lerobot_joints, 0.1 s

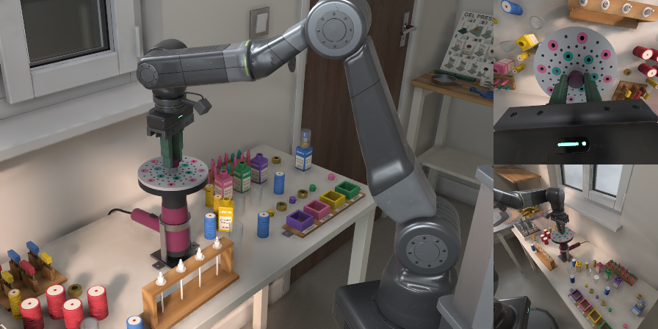R joints -58 35 66 0 79 11, 405 432 262, 0 0 -100, -73 68 0, 27. Torso joints 424. Base. Camera -715 583 831, 85 -24 -46, -26 -96 2
{"j1.pos": -58.2, "j2.pos": 34.8, "j3.pos": 66.5, "j4.pos": -0.3, "j5.pos": 78.6, "j6.pos": 11.0, "grip.pos": 24, "t1.pos": 424.0, "forward.pos": 0.0, "left.pos": 0.0, "turn_left.pos": 0.0}

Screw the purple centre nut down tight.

{"j1.pos": -58.2, "j2.pos": 34.9, "j3.pos": 66.5, "j4.pos": -0.2, "j5.pos": 78.8, "j6.pos": 38.9, "grip.pos": 22, "t1.pos": 423.9, "forward.pos": -0.2, "left.pos": 0.0, "turn_left.pos": 0.0}
